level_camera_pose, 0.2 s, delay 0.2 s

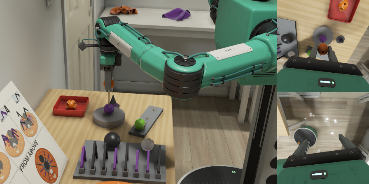R 37 339 1824, 0 100 0, -14 0 99, 110. L -86 540 1183, 0 100 0, 7 0 100, 35. Base. Camera 1493, 2 43 90, 100 -4 0
R509585706500600500486500599110 L479635546500600500507500600035 B500500500

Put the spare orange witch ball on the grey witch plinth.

L479646546500600500507500600033
